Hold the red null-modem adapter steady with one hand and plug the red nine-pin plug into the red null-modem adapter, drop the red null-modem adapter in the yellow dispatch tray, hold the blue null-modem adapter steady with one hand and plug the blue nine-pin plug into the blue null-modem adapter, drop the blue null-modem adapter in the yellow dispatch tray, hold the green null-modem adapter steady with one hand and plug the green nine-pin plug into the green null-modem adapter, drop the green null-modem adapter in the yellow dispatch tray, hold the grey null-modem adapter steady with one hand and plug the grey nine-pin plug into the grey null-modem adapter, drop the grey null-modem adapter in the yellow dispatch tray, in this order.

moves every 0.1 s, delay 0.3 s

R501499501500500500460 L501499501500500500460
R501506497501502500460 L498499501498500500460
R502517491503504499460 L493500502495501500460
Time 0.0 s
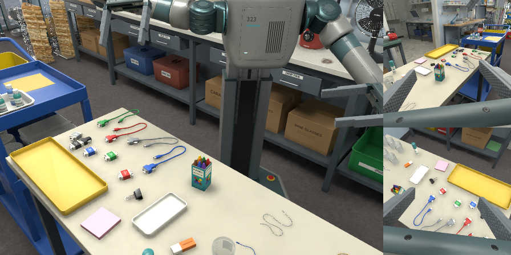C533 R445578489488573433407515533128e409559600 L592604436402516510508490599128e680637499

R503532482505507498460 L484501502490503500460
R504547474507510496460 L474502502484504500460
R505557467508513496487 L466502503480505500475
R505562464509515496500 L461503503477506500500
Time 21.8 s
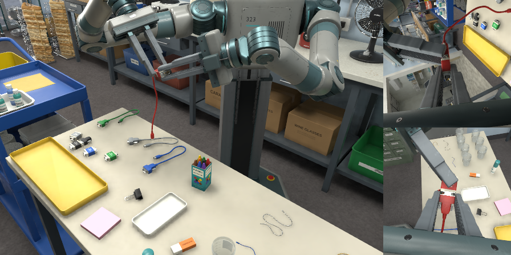C533 R478584450548573451417518447030e408585540 L479582443409534522531593482015e601601472

L502498500
hold
hold
hold
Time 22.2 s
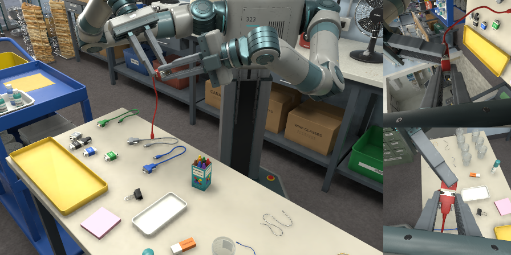C533 R478584450548573451417519447030e408585540 L479582443409534522531593482015e601600472

L502499501500500501517
R502499502499500500500 L503498501
L514495499
R499498501500501500500 L526492496
R488499500502505500500 L539496492
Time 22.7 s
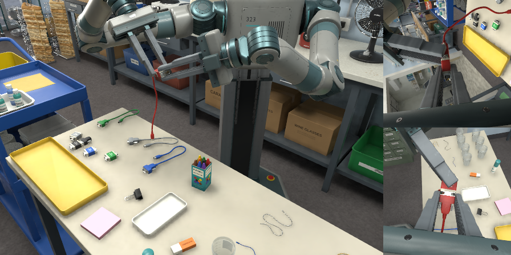C533 R478584450548573451417519447030e408586540 L479582443409534522531593482015e601600472

R474499499504510501500 L548504488
R458500498506516501500 L553519486
R445500498508521501500 L555531485
R437500498508525501500 L556539484
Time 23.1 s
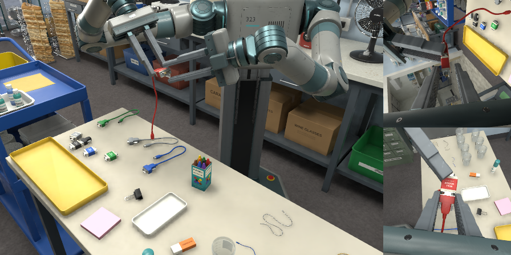C533 R477584450547573451417519448030e408585540 L485581442409534522530594482032e605601471

R434500498508526501500 L556543483
R433500498507527501500 L557544483
R433500498507527500500 L557544483e534529509
R433500499506528500500 L556544484e532527510
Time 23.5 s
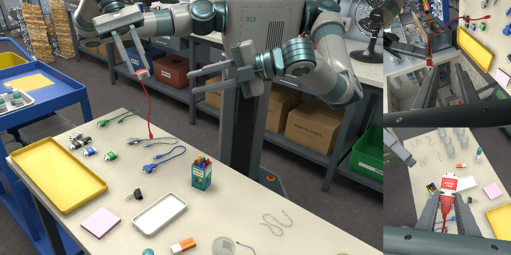C533 R462585449538577448408522466030e406582546 L500588437408534522530594482032e617608471

R433501498505528500500 L553542485e529524510
R432502499504528501500 L545536487
R433503499503528501500 L535527490
R433504499502528501500 L523517495
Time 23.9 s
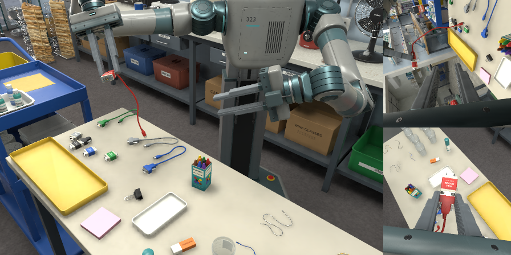C533 R442585448523581446403524495030e405578552 L517602431408534522530594482032e629618473

R433505499501528500500 L512508498
R433505499499528500500
R433505499498528500500
R433504499498528501500
